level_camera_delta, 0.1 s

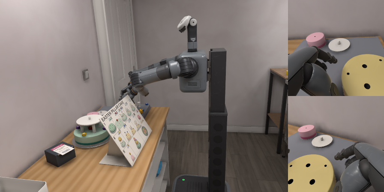R -213 587 1918, 7 76 -64, -100 6 -3, 70, tips 17 -13 122, 29 103 124, 6 43 75, -13 40 67. L -190 580 1743, -8 89 44, 97 -3 22, 71, tips 17 13 122, 29 -105 124, 6 -44 75, -13 -40 67. Base. Camera 671, -2 29 96, 100 8 0

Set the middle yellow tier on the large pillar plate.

R499506497500500500501t500500500i500501500m500500500r500500500 L499507503500500500499t500499501i500499500m500499500r500499499 B500500500
